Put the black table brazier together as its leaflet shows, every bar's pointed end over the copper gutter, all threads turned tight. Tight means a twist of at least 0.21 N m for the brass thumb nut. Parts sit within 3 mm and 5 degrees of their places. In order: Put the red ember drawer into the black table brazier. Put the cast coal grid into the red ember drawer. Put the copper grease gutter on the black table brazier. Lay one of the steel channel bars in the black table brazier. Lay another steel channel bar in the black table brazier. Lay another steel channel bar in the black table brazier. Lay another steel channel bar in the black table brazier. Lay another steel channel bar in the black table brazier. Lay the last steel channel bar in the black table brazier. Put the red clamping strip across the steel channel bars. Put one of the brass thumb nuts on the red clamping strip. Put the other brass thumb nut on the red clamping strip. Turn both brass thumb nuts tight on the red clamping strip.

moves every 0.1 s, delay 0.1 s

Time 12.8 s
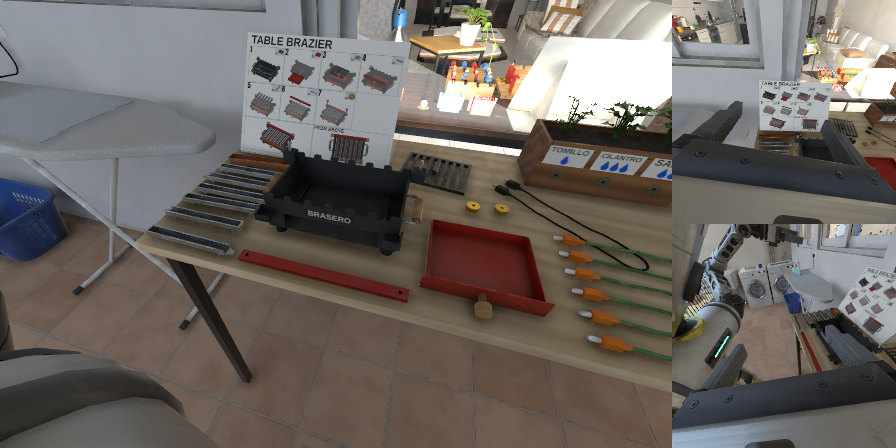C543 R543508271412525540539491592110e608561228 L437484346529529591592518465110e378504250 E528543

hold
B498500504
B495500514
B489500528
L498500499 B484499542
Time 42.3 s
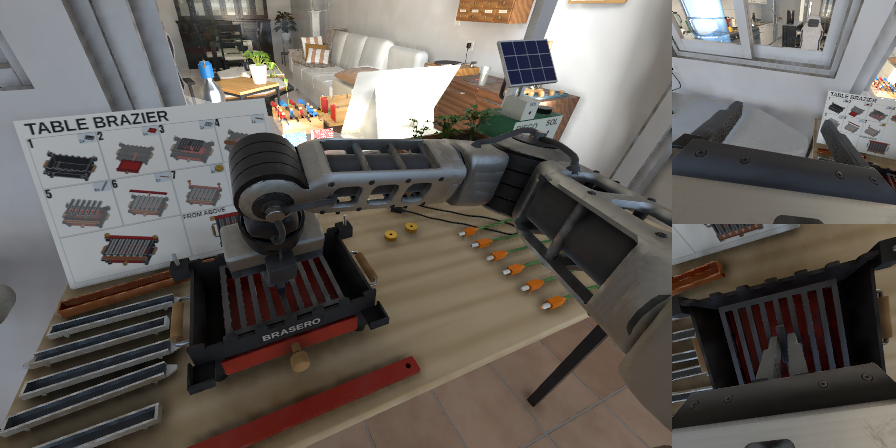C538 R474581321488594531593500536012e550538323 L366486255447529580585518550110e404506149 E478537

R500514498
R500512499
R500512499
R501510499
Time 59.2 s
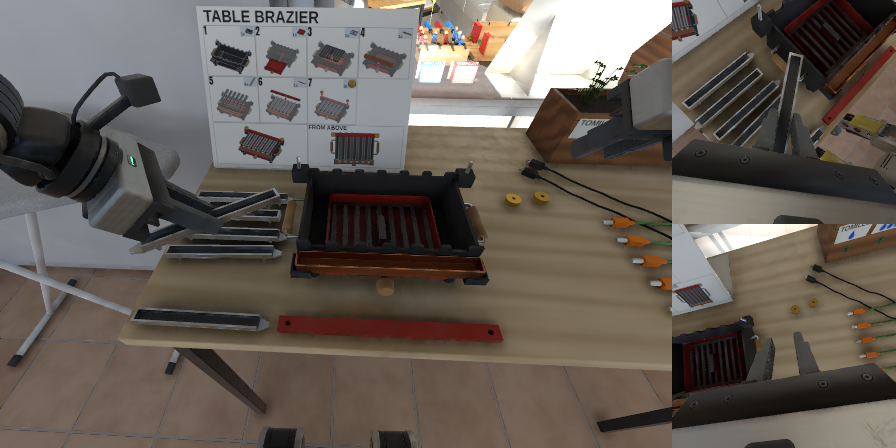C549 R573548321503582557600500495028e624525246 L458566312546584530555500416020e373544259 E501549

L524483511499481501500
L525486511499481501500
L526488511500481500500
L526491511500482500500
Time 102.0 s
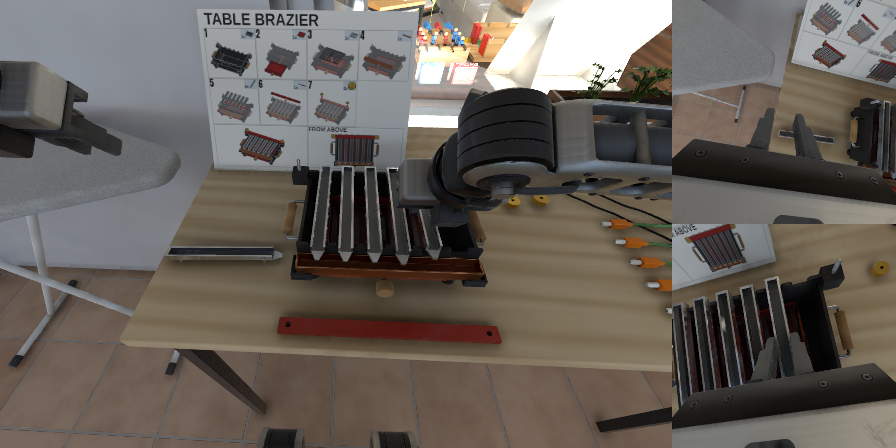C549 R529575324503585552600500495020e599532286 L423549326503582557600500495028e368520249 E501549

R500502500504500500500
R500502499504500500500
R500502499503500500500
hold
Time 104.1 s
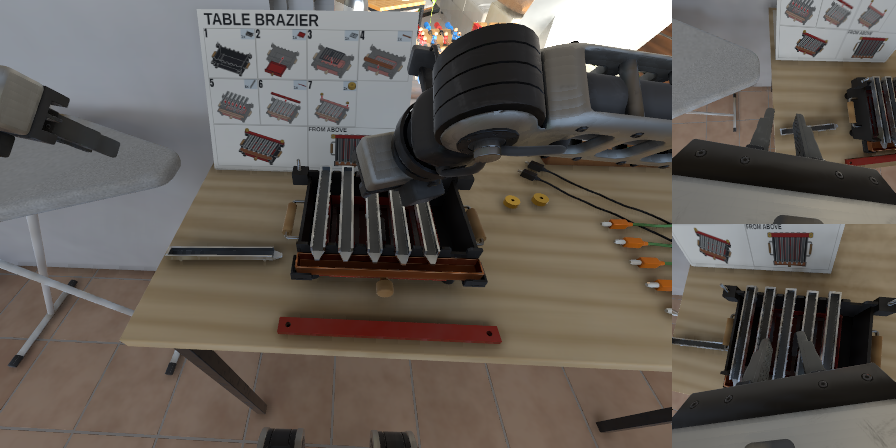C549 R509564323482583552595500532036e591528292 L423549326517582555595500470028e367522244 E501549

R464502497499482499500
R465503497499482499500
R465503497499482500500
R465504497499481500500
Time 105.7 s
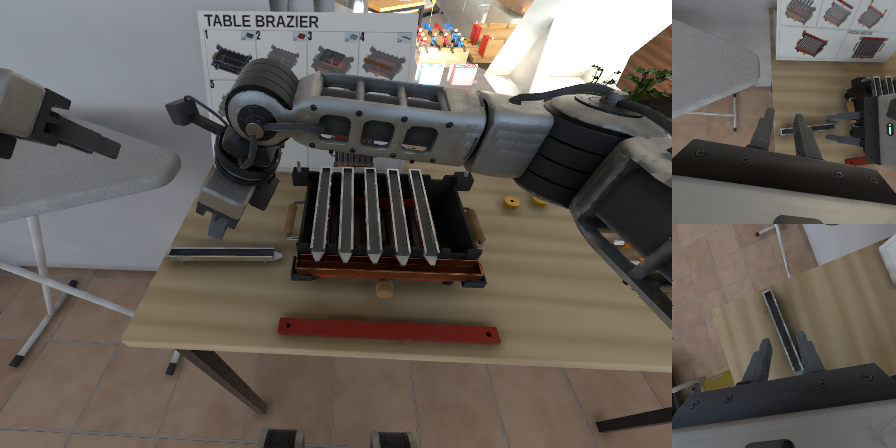C549 R453578319453588508516500599036e551535303 L423549326517582555596500470028e367522244 E501549

R490517498500489499500
R495511499500493500500
hold
hold
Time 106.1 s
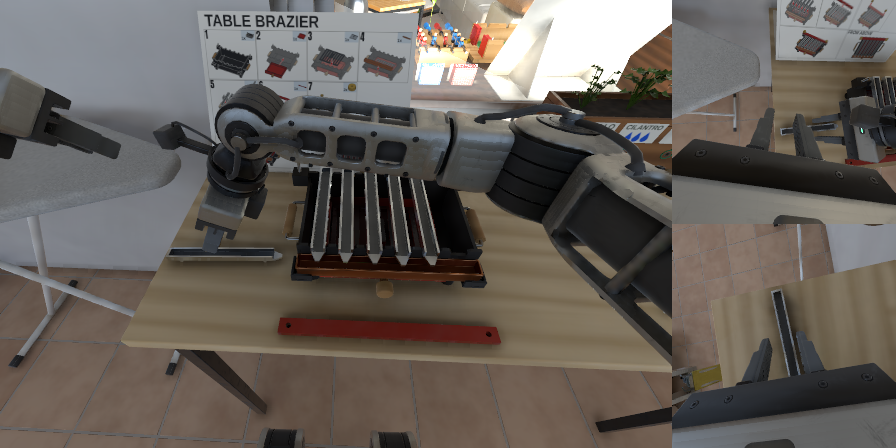C549 R449585318453588500501500600036e545539303 L423549326517582555596500470028e367522244 E501549

R500500500500500500500
R500500500
hold
R500503500
R500510500
R500517500
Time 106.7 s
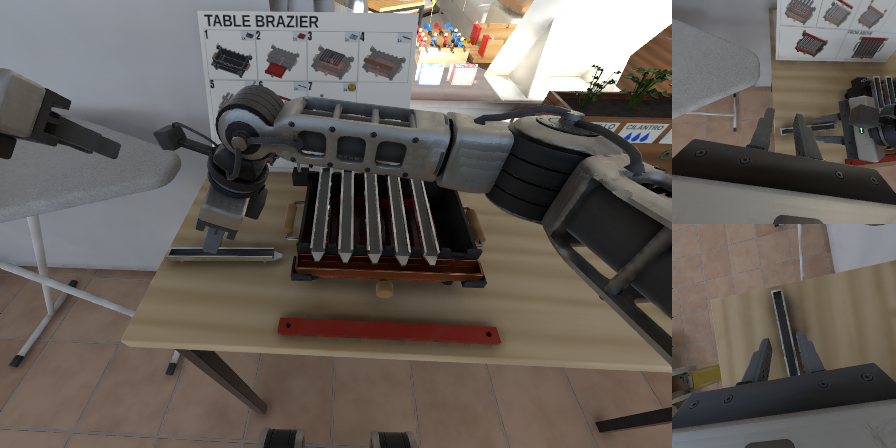C549 R449585318453588500501500600036e545540303 L423549326517582555596500470028e367522244 E501549

R500521500
R500521500
R500518500
R500512500
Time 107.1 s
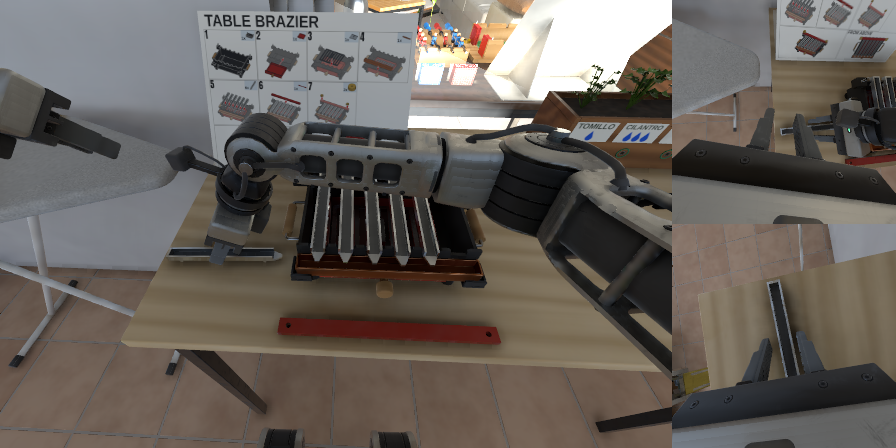C549 R449593318453588500501500600036e545544302 L423549326517582555596500470028e367522244 E501549

R500507500
R500504500
hold
R500500500
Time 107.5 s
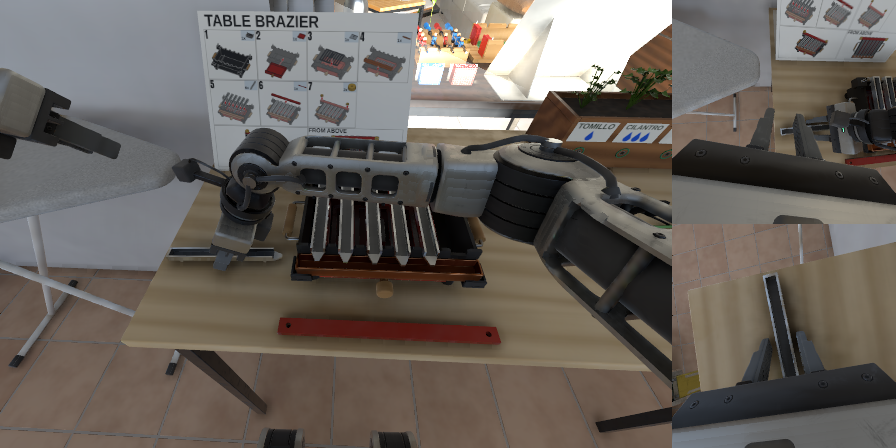C549 R449597318453588500501500600036e545546301 L423549326517582555596500470028e367522244 E501549

R500499500500500500464
hold
R500500500
hold
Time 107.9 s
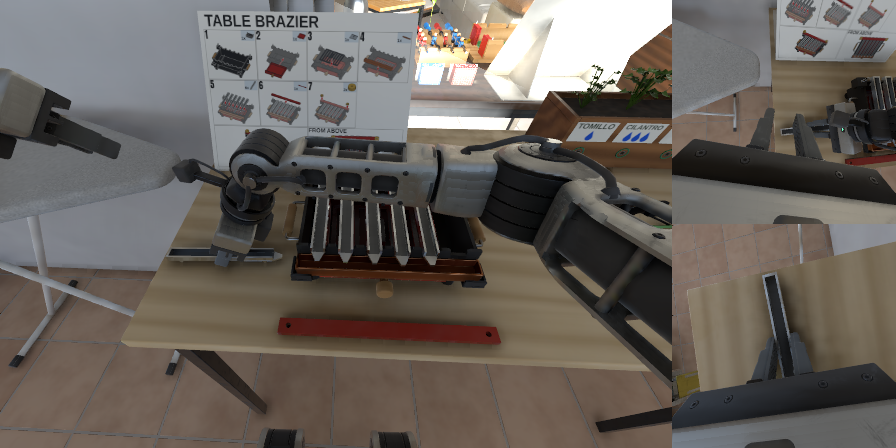C549 R449597318453588500501500600020e545546301 L423549326517582555596500470028e367522244 E501549

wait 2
R500493500
R500485500
R500475500
R500469500
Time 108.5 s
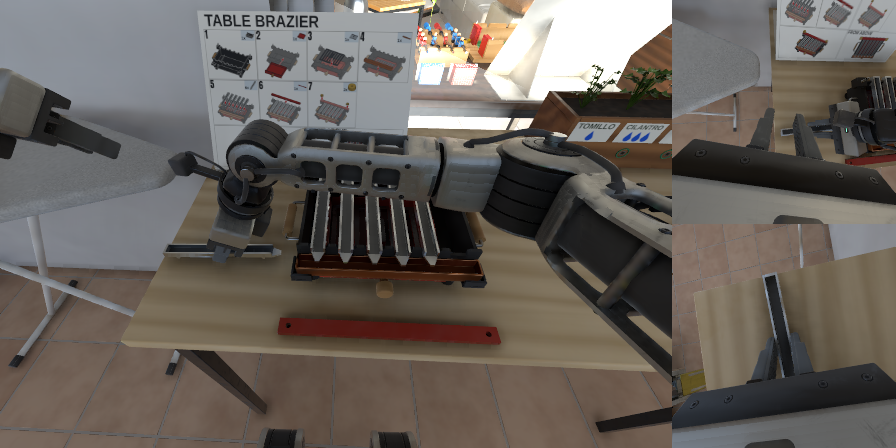C549 R449593318453588500501500600020e545544301 L423549326517582555596500470028e367522244 E501549

R501465501500501500500
R502464501500503500500
R507464501500507500500
R513467501500511499500
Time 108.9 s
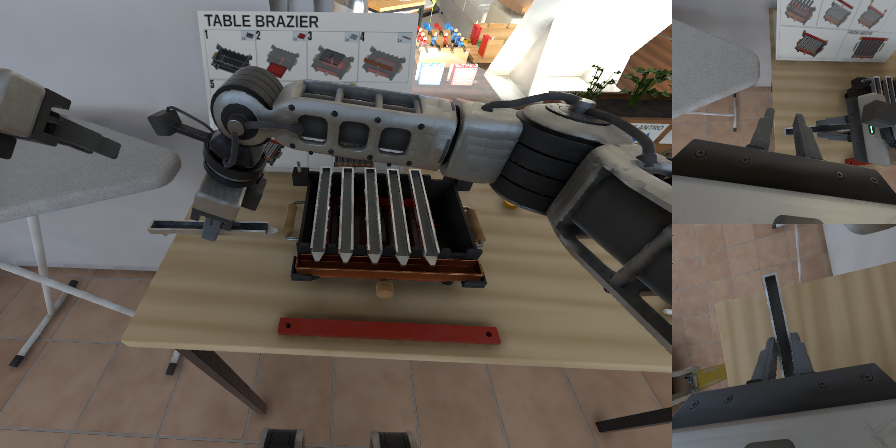C549 R449578318453588502505500600020e545537303 L423549326517582555596500470028e367522244 E501549

R521472502500515499500
R528477503500518499500
R533482504499519499500
R536486504499519499500
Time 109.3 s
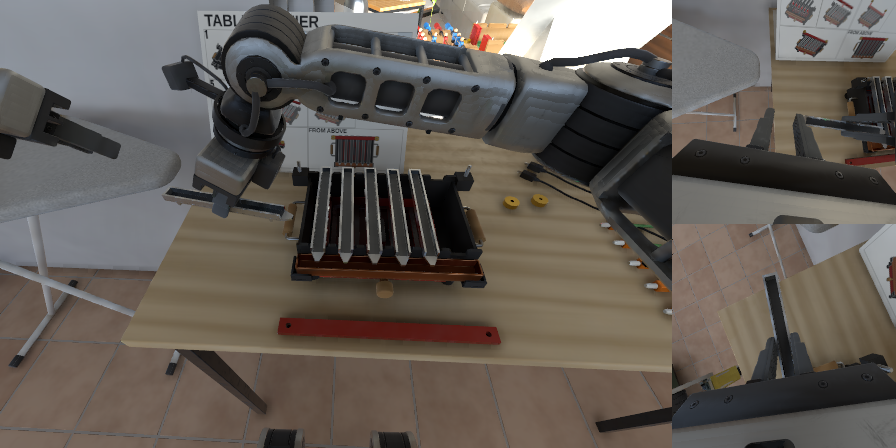C549 R459567319456589513528500596020e553529304 L423549326517582555595500470028e367522244 E501549

R538490503500519500500
R539493502500519499500
R540494503499519499500
R540495503499519499500
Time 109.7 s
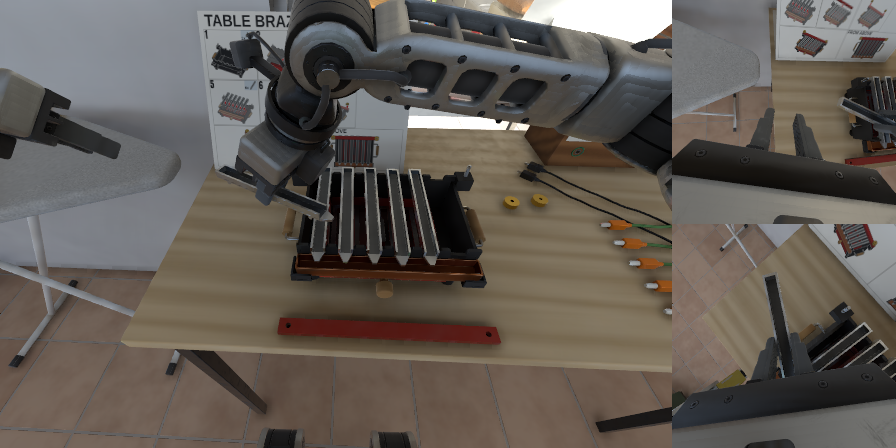C549 R476563320462589524554500584020e566526302 L423549326517582555595500470028e367522244 E501549

R540497503499519499500
R540498502499519499500
R541499503499520499500
R541500503499520499500e526496488
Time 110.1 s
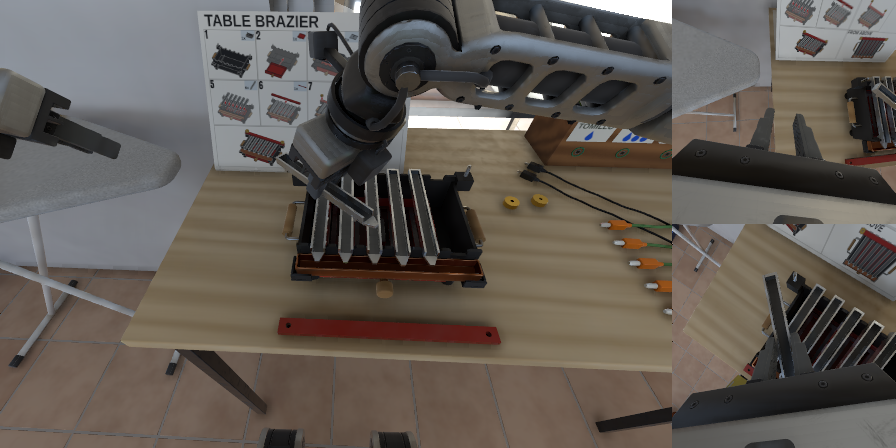C549 R493562321471590533576500565020e579524299 L423549326517582555595500470028e367522244 E501549

R540501502499519499500e526496487
R540502501499519499500e526498486
R541502502499519500500e526499484
R541504502499519500500 L500501499
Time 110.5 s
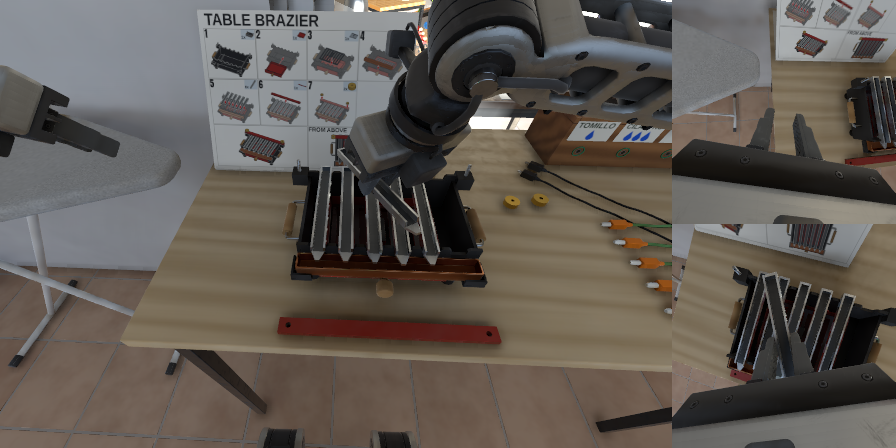C549 R511562322483591538591500541020e590522293 L423549326517582555595500470028e367522244 E501549

R540505501499519499500
R539506501499519499500
R538508501499518499500
R534510501499517500500
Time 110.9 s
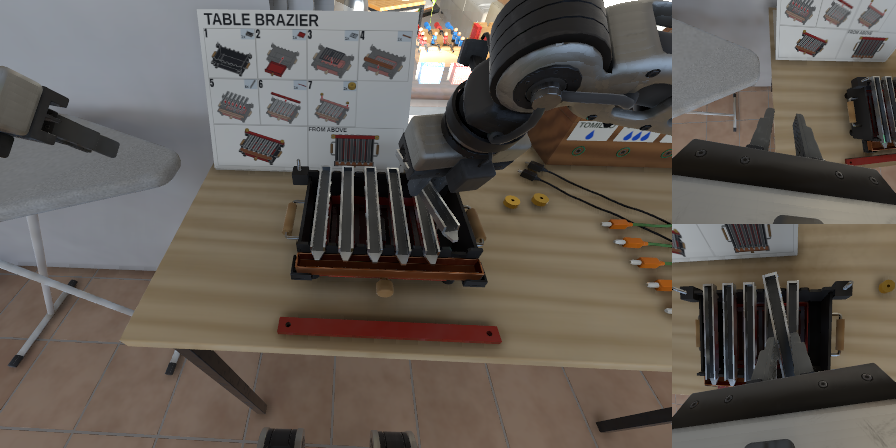C549 R528564323494591540599500513020e600523286 L423549325517582555595500470028e367522244 E501549

R526509501500513500500
R517507501500509500500
R508504500500505500500
hold
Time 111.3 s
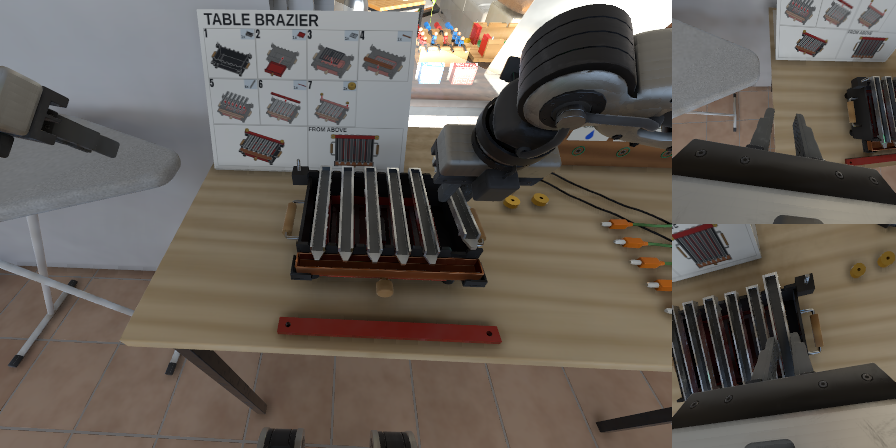C549 R538568323501592540600501495020e606525280 L423549325517582555596500470028e367522244 E501549

R500500500500500499500
hold
hold
R500505499
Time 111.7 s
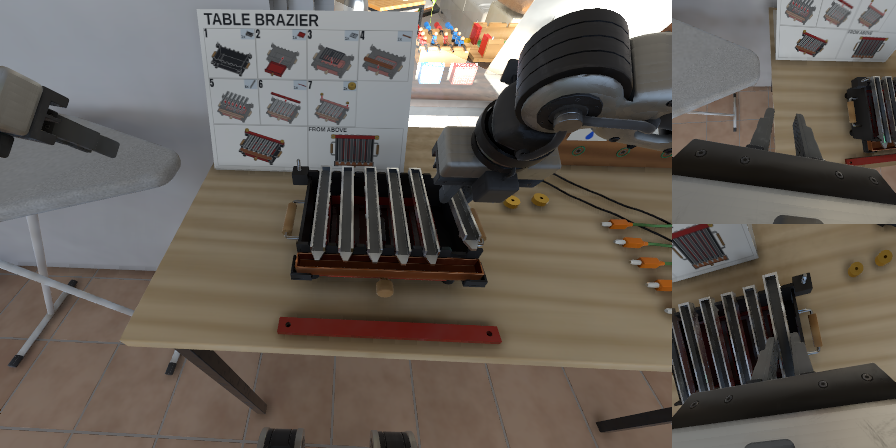C549 R539568323502592540600500495020e606526280 L423549325517582555596500470028e367522244 E501549

R499511499
R499513500
R500510500
R500507500
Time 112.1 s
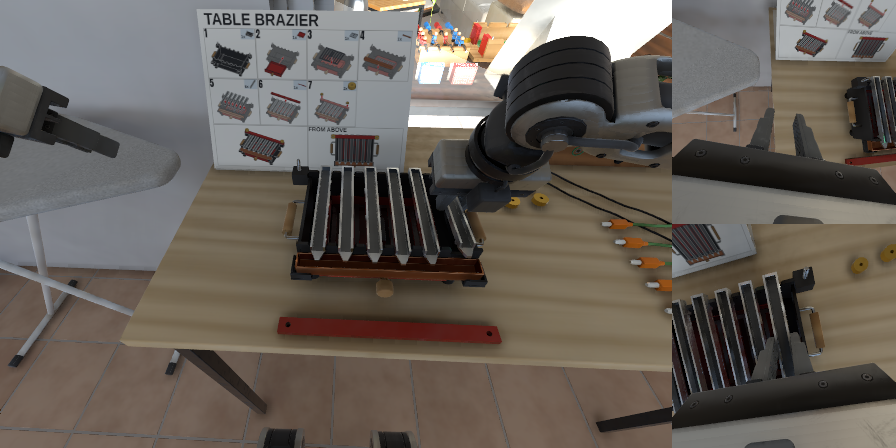C549 R538573323502592540600500495020e606527280 L423549325517582555596500470028e367522244 E501549

R500505502501500500500
R500503503502500500500
R500502502503500500500
R500502501503500500500
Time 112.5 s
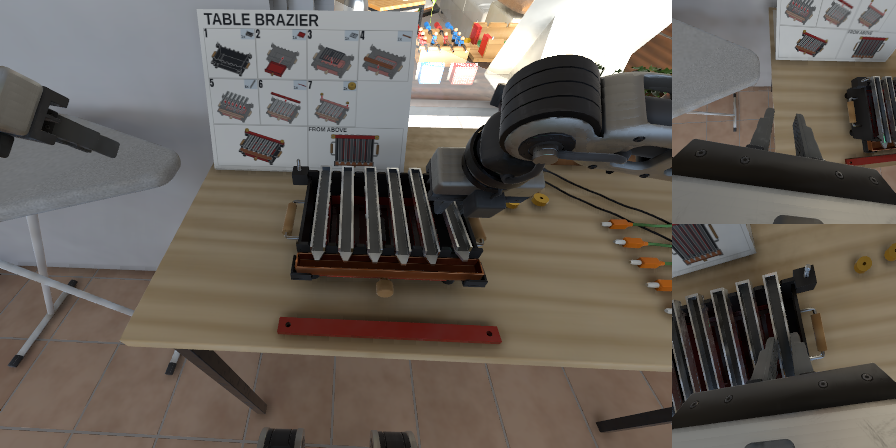C549 R538575324502591542600500495020e606529280 L423549325517582555596500470028e367522244 E501549

R500503500504500500500
R500502499504500500500
R500501498
R500501499501500500500
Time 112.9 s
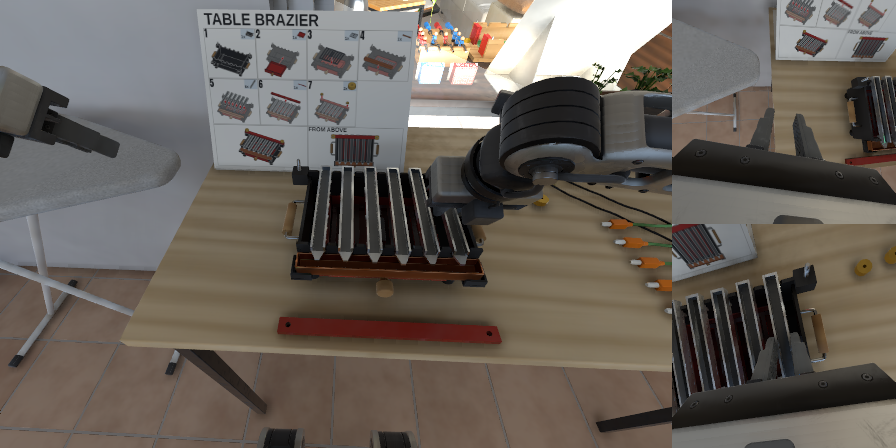C549 R538576324502589546600500495020e607530279 L423549325517582555596500470028e367522244 E501549

hold
hold
R500500500500500500510
R500500500500500500508
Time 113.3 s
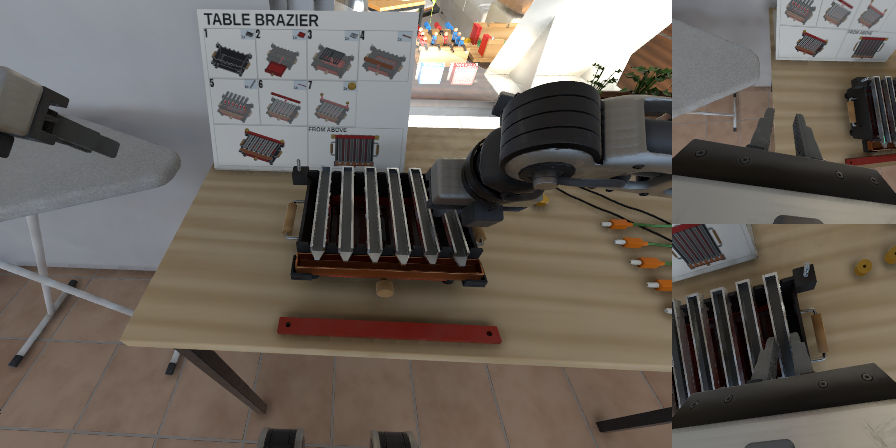C549 R538576324502588547600500495020e607530279 L423549326517582555596500470028e367522244 E501549

hold
hold
R500499500 L501499500500501500530
R500494500 L508495497500503500500
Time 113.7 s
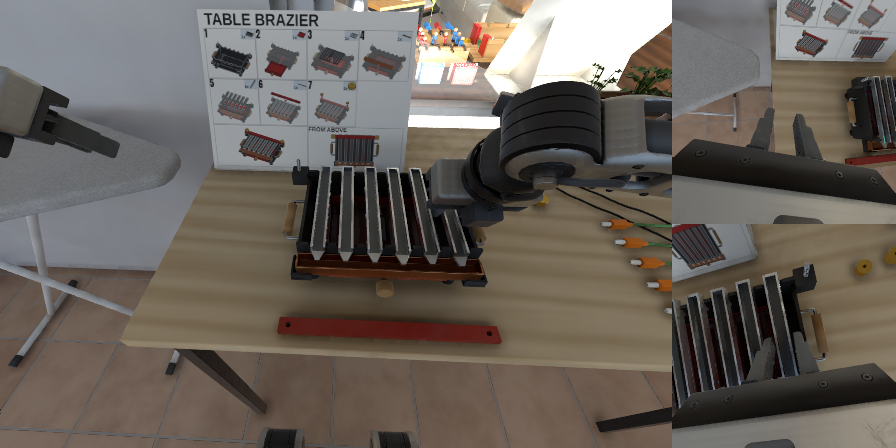C549 R538576324502588547600500495028e607530279 L423549325517582555595500470033e367522244 E501549

R501486500e501489500 L516489493500507500500
R506475500501500500500 L529487488499512500500
R512467499502500500500 L540488483499515500500e504488515
R522464499503500500500 L549492480500517501500e505485519
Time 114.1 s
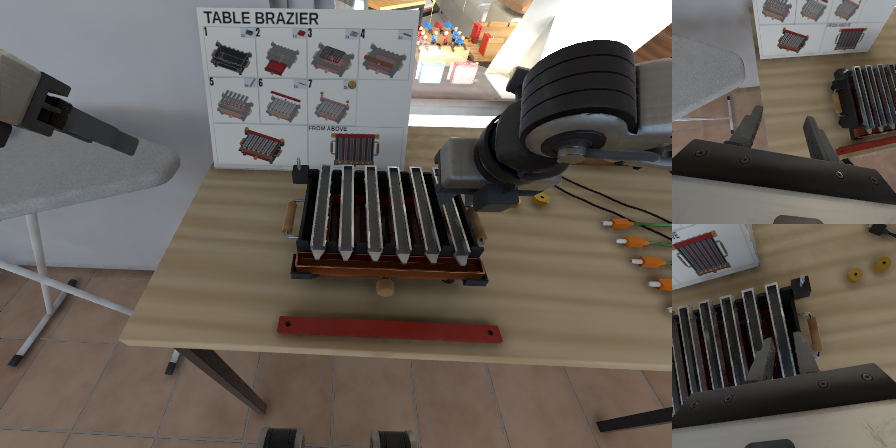C549 R540568324502588548600500495028e608526278 L433544322524582551591500458058e367520247 E501549

R532464498503500500500 L553498478500519501500e507484522
R541468498503500500500 L554504477499519500500
R545472497504500500500 L554506476499519500500
R546479497504500499500 L553509476499519500500
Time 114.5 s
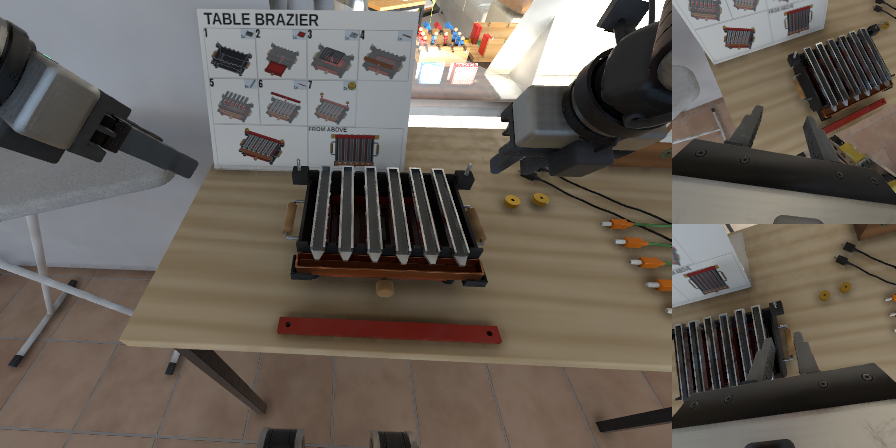C549 R555553323502585552600501495028e616521266 L455544312536583543576500435058e371514256 E501549

R543486498504500499500 L552511477499519500500
R534494499503500500500 L552514477499519500500
R524500499502500500500 L552516477500519500500e530486539
R513501499 L550519477500519500500
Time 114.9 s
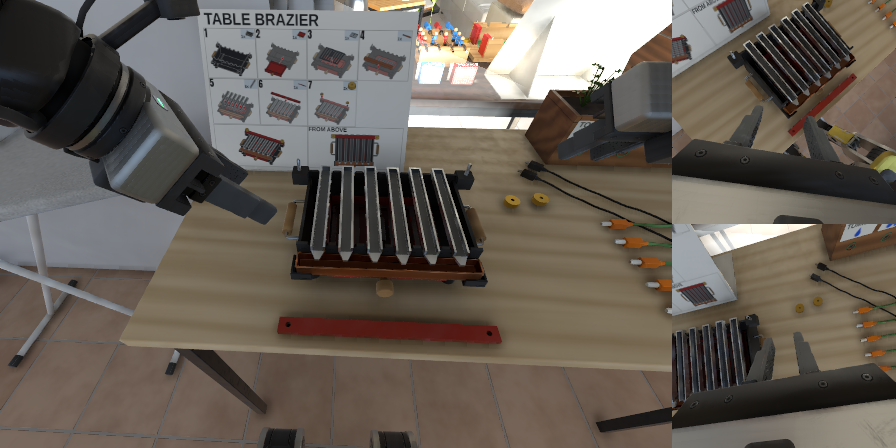C549 R571548322502582557600500495028e623522248 L478549302546584530555500416058e379509272 E501549

L548521478499519500500
L546525479499519500500
L544529480500519500500
L541534481500518500500e542513532
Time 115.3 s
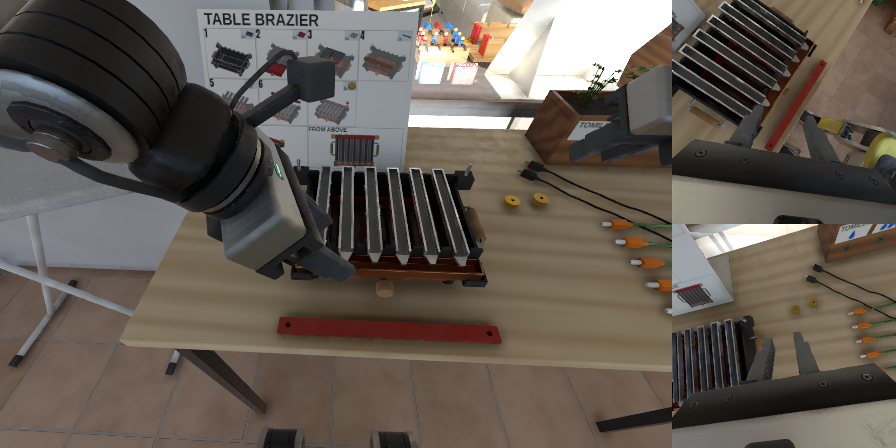C549 R573549321503582557600500495028e624523244 L498559292552584515529500404058e396506289 E501549

L536538483500518501500e541517527
R500501500 L527541487500517501500e532522520
L518541491500515500500e523525513
L510533495500510500500
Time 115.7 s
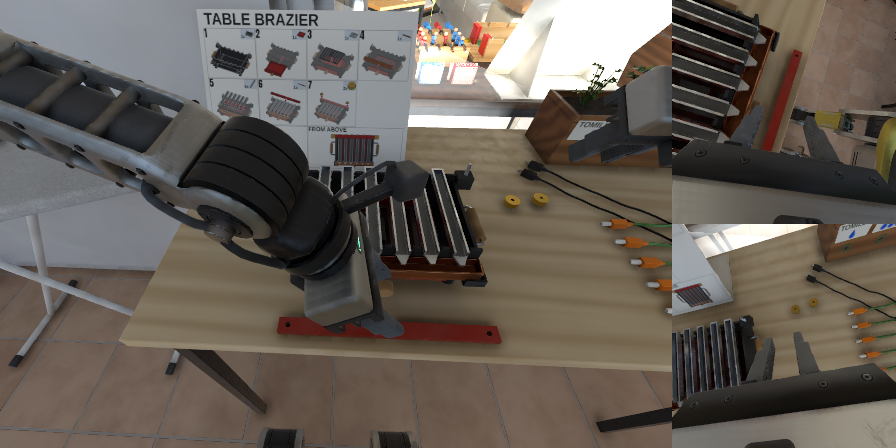C549 R573549321503582557600500495028e624523244 L512576285553585501503499400058e413514301 E501549

L505524498501506500500
L501513499
hold
L500500501500500500500
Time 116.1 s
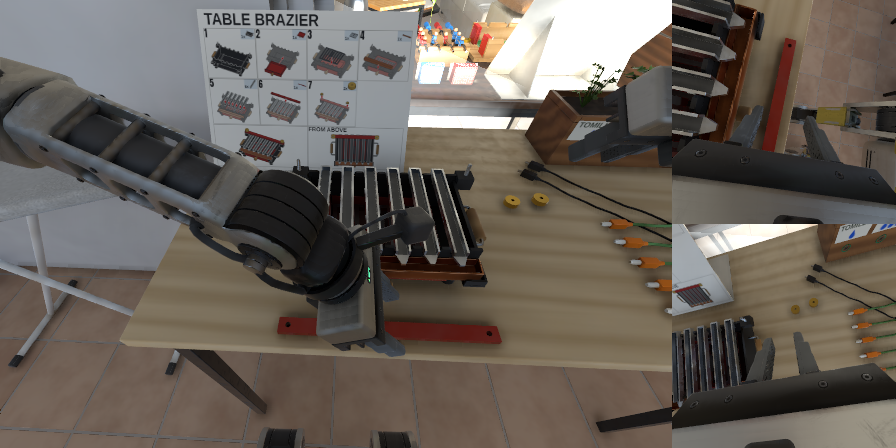C549 R573549321503582557600500495028e624523244 L514585283553585498495500400058e418521303 E501549

L500499501
hold
L500501500500500500504
L499507498
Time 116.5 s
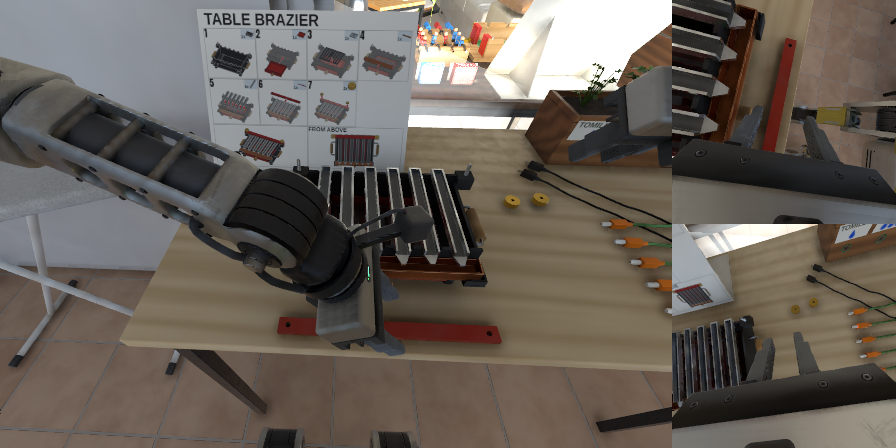C549 R573549321503582557600500495028e624523244 L514585284553585498495500400058e417521303 E501549

L498514496
L498519497
L499522499
L500520500
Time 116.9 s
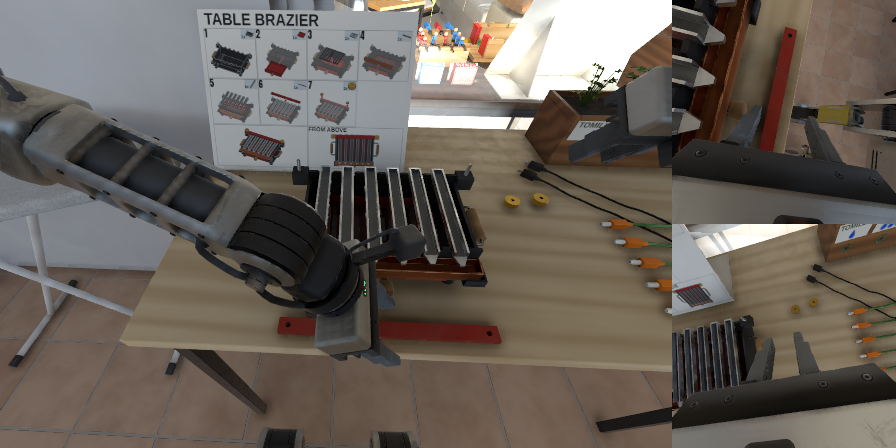C549 R573549321503582557600500495028e624523244 L514591283553585497495500400062e418525304 E501549

L500515499
L500509500
L500505500e503501500
L500502501
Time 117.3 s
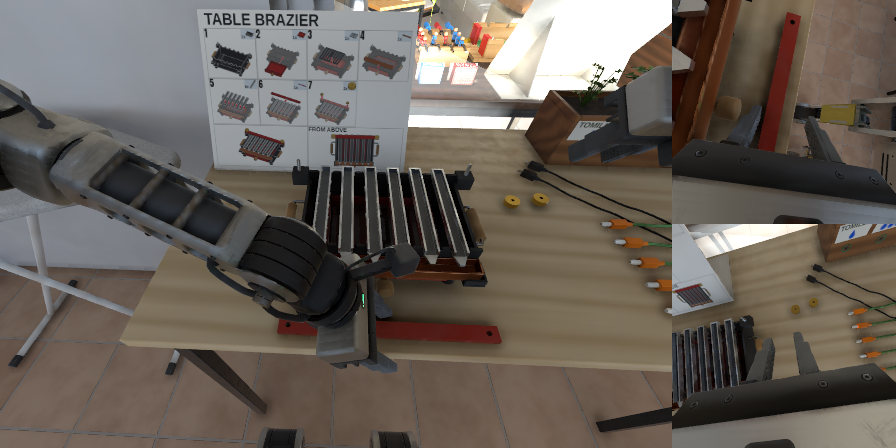C549 R573549321503582557600500495028e624523244 L514597283553585497495500400062e418530304 E501549

L500501500
hold
L500500500500500500460
L500499500500500500460
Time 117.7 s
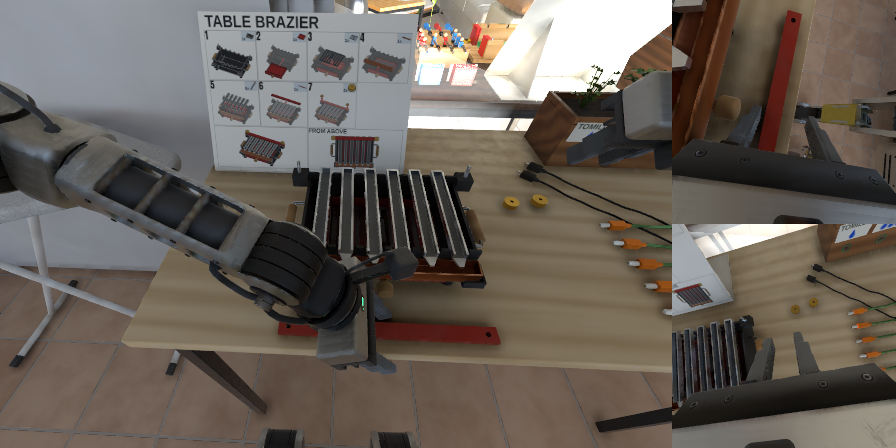C549 R573550321503582557600500495028e624523244 L514598283553585497495500400062e418531304 E501549

L500499500500500500460
L500500499500500500477
hold
hold
L500493500
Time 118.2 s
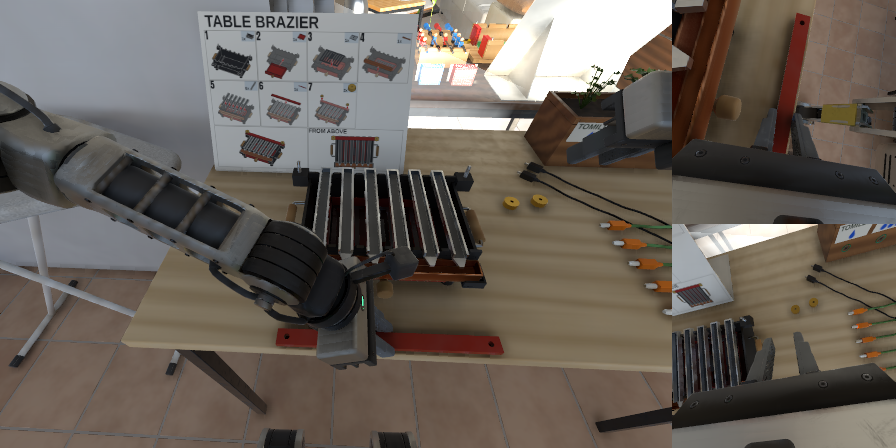C549 R573550321503582557600500495028e624523244 L514598283553585498495500400022e418531304 E501549

L500486500
L501475500
L500466501
L500458505e496469496
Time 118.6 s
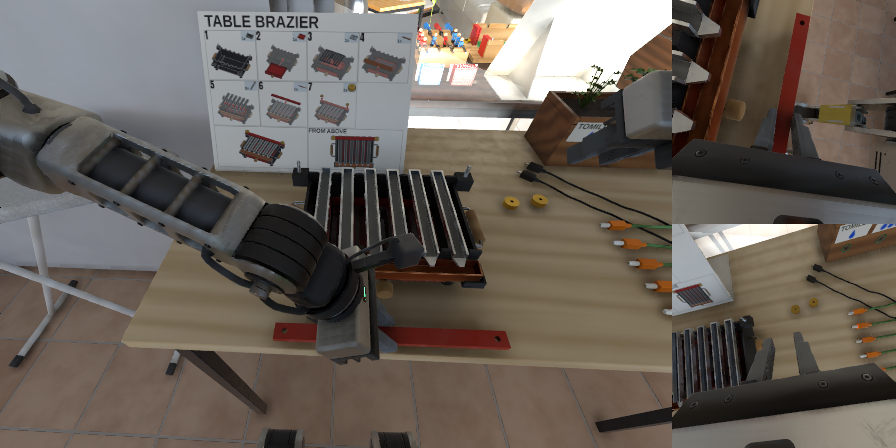C549 R573550321503582557600500495028e624523244 L514591283552585498495500400022e418527304 E501549

L500456510e494468494
L501455518e491473493
L501456526e491479493
L501462534e493486494
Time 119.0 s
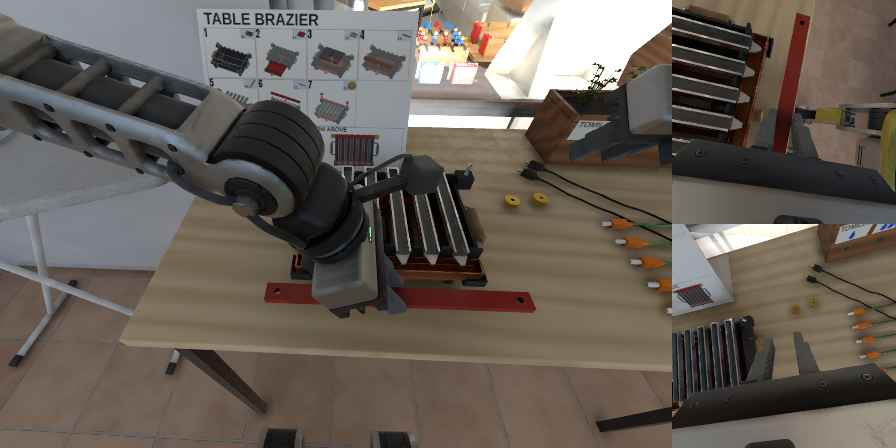C549 R573549321503582557600500495028e624523244 L514571288552585497495500400022e415514302 E501549

L502469541e496494497
L502476547e500501500
L501482550e503503502
R500500500 L501488551e508505504
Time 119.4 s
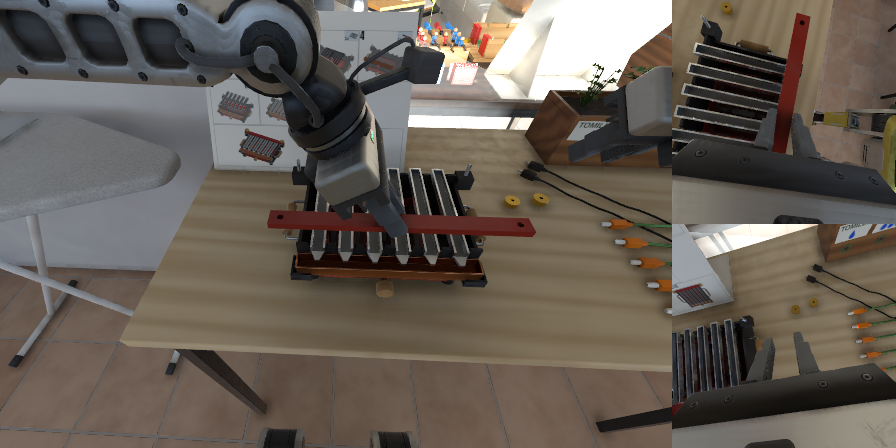C549 R573549321503582557600500495028e624523244 L514559307552585497495500400022e414510300 E501549

L502493552e512508506
L502499552e515510507
L501503552e519511508
L501509546e518513507
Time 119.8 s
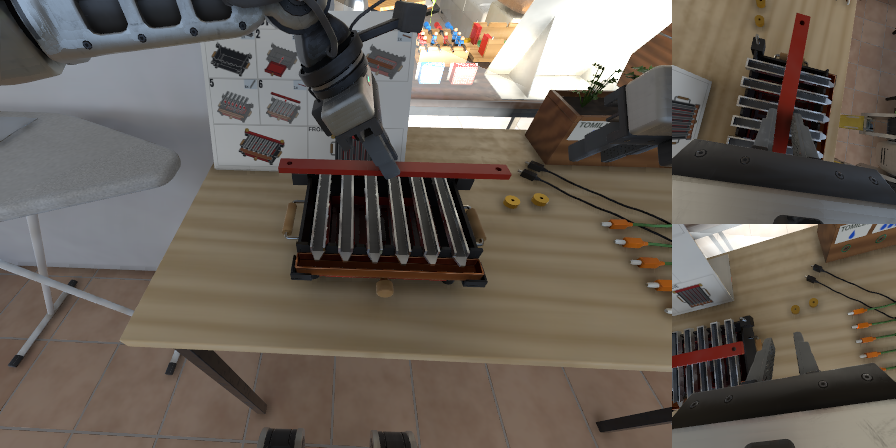C549 R573549321503582557600500495028e624523244 L515558329552585497495500400022e419514303 E501549

L501514537e517512506
L500515525e512509504
L500513515
L500507506
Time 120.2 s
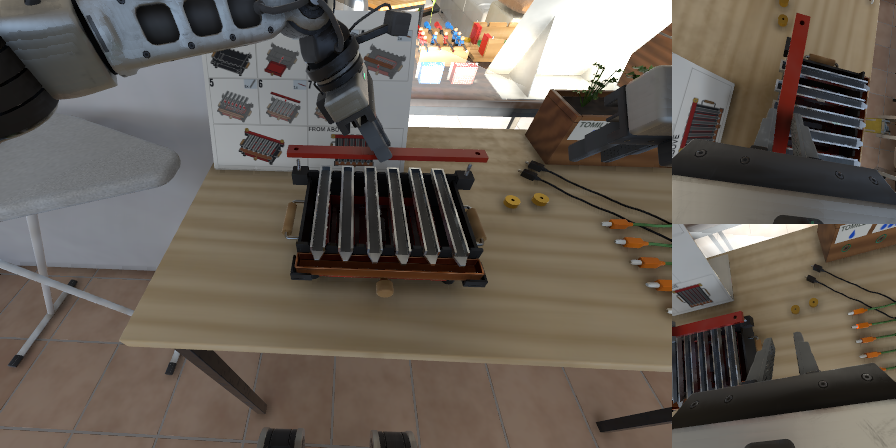C549 R573549321503582557600500495028e624523244 L516563343553585497495500400022e426519305 E501549

hold
hold
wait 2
L499500500
L499502500500501499500
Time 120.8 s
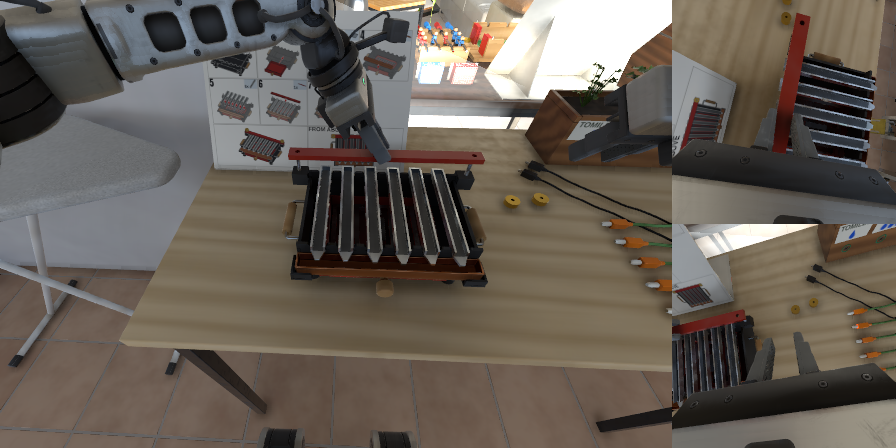C549 R573549321503582557600500495028e624523244 L516565344553585498495500400022e426520305 E501549

L499504500
L500504500
L500504500
L500503500
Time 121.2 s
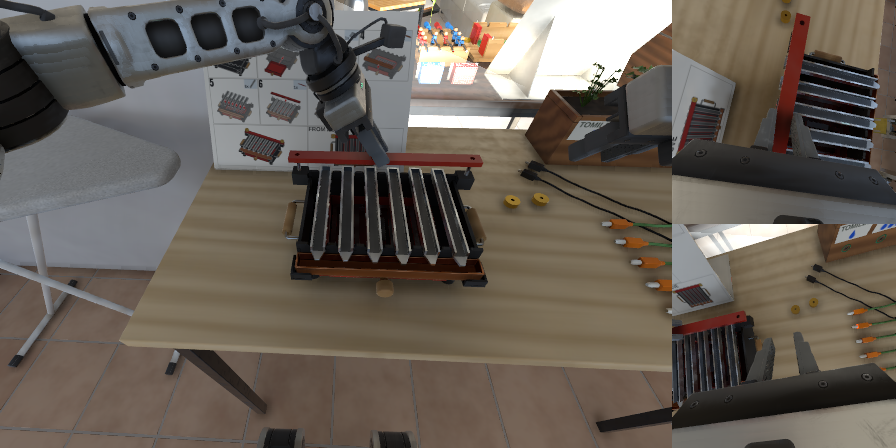C549 R573549321503582557600500495028e624523244 L515567344553585497494500400022e426521306 E501549

L500501500
hold
hold
L500503500
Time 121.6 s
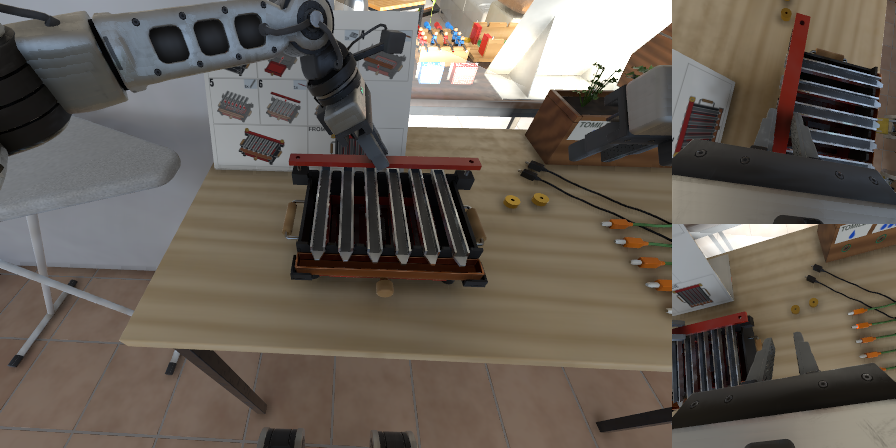C549 R573549321503582557600500495028e624523244 L515568344553585497494500400022e426522306 E501549

L500507500500500500500
L499509500
L500508500500500501513
L500505500
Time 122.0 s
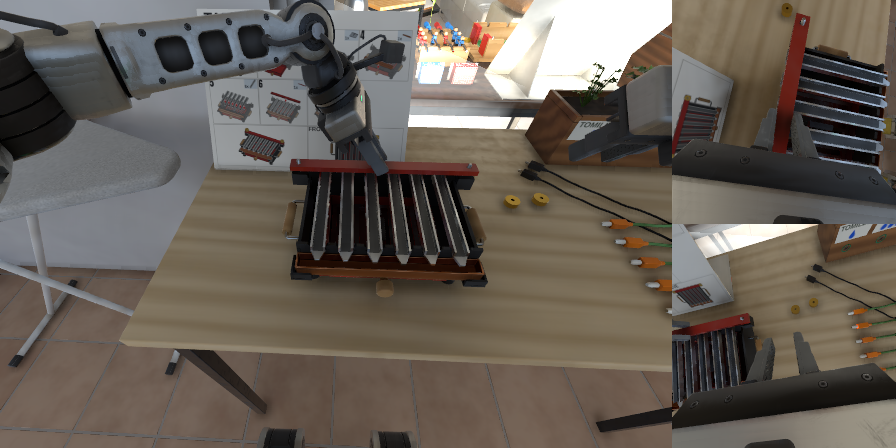C549 R573549321503582557600500495028e624523244 L515571344553585497494500400023e426523306 E501549

hold
hold
hold
hold
R505506506500500500518 L499494500
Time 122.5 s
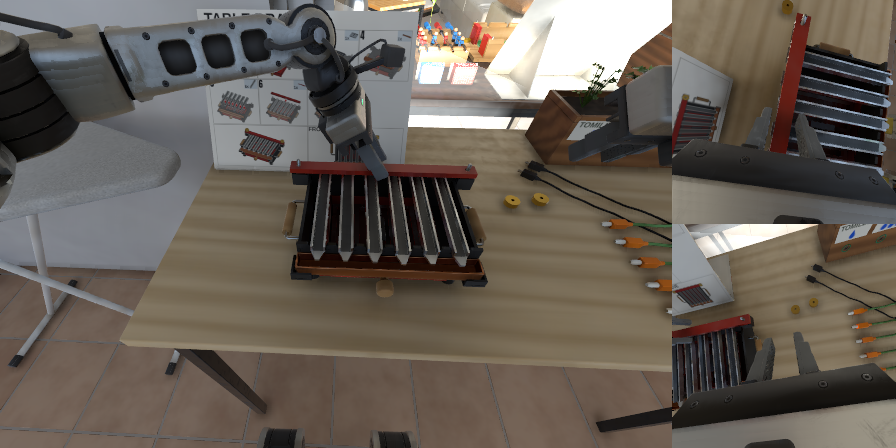C549 R573549321503582557600500495028e624523244 L516572344552585497494500400035e427524306 E501549

R511513513499500500500 L497487499500498500500
R517520521 L491481498500496500500
R521526526498500500500 L483478497500493499500
R524530529498500500500 L472478495500489499500
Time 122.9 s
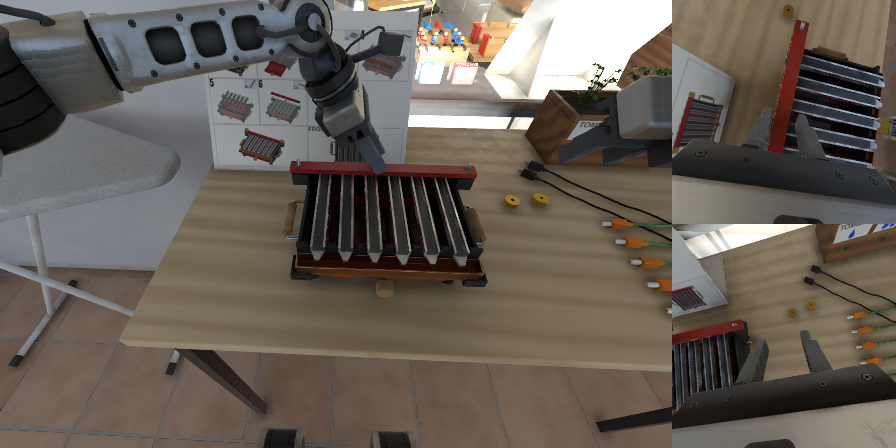C549 R578554327503583556600500495046e624524244 L514567344552585499497500400035e424521305 E501549

R525532531498500500500 L463479493500486499500
R526533531498500500500 L456482491500485499500
R525535530498500500500 L452485490500484499500
R523535527498500500500 L449487489499483500500e456489471
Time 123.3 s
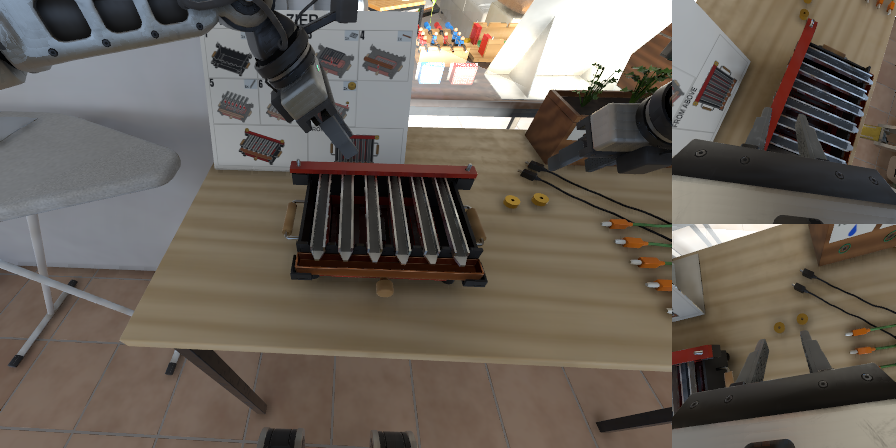C549 R588568339502585553600500495046e623527248 L499558341553584509516501401035e408515299 E501549

R520534524498500500500 L448487489499483500500e457492467
R514528518 L448488489500483499500e460495464
R509521512499500500500 L447489489500483499500
R505510506 L447490489500483499500
